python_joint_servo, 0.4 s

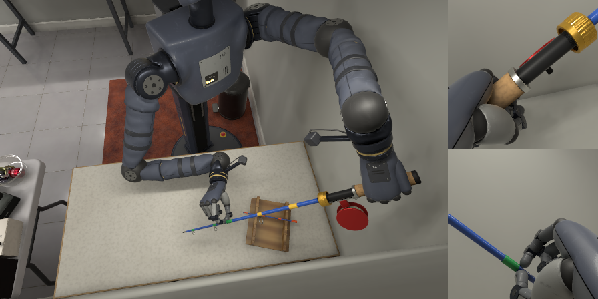R joints 20 36 -51 119 -64 -98 120, 534 -273 262, 92 -28 -29, 0 -71 70, 0, tips 18 35 107, 19 55 108, 7 45 62, -10 43 56, -22 41 51. L joints 115 -1 -92 46 73 -77 -6, 713 24 505, 31 55 -78, -78 61 13, 0, tips 14 -61 112, 21 -41 67, 4 -39 66, -10 -35 63, -20 -30 57. Torso joints 750. Base. Camera 627 -361 1032, -35 28 -90, 60 80 2
right.servo_j([0.347, 0.636, -0.898, 2.072, -1.123, -1.703, 2.096])
right.gripper.move(0.000)
right.move_thumb(0.018, 0.035, 0.107)
right.move_index(0.019, 0.055, 0.108)
right.move_middle(0.007, 0.045, 0.062)
right.move_ring(-0.010, 0.043, 0.056)
right.move_little(-0.022, 0.041, 0.051)
left.servo_j([2.004, -0.010, -1.609, 0.805, 1.279, -1.349, -0.099])
left.gripper.move(0.000)
left.move_thumb(0.014, -0.061, 0.112)
left.move_index(0.021, -0.041, 0.067)
left.move_middle(0.004, -0.039, 0.066)
left.move_ring(-0.010, -0.035, 0.063)
left.move_little(-0.020, -0.030, 0.057)
torso.move(0.750)
base.move(0.000, 0.000, 0.000)

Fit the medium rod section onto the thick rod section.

right.servo_j([0.341, 0.636, -0.901, 2.093, -1.132, -1.711, 2.082])
right.gripper.move(0.008)
right.move_thumb(0.018, 0.029, 0.107)
right.move_index(0.018, 0.063, 0.108)
right.move_middle(0.007, 0.043, 0.070)
right.move_ring(-0.010, 0.041, 0.061)
right.move_little(-0.022, 0.040, 0.055)
left.servo_j([2.005, -0.007, -1.604, 0.806, 1.283, -1.349, -0.099])
left.move_thumb(0.016, -0.074, 0.102)
left.move_index(0.021, -0.044, 0.064)
left.move_middle(0.004, -0.041, 0.059)
left.move_ring(-0.011, -0.038, 0.059)
left.move_little(-0.018, -0.030, 0.054)
